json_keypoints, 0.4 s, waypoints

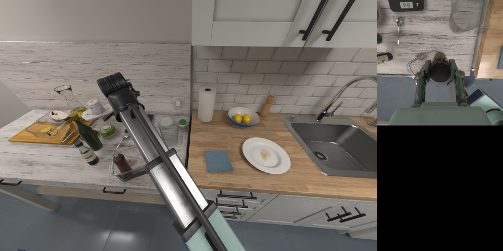R 174 680 213, 19 18 -97, 68 -74 0, 39. Base. Camera 17 227 600, 55 51 -66, 68 -73 0
{"arm": {"points": [150.6, 658.5, 329.2, 153.6, 701.5, 213.4, 193.5, 658.1, 213.3]}, "base": [0.0, 0.0, 0.000]}

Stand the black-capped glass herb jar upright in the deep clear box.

{"arm": {"points": [86.7, 683.2, 318.5, 102.9, 711.9, 202.6, 116.5, 697.1, 202.6]}, "base": [-0.2, 0.1, 0.000]}
